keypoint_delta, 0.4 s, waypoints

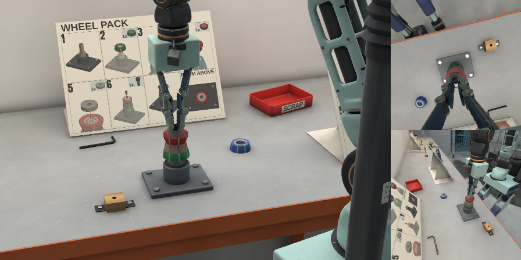R -48 574 1274, 0 100 1, -95 0 -30, 11. Camera 734, 0 43 90, 100 1 0

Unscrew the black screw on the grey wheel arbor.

R500500500511500503490500497
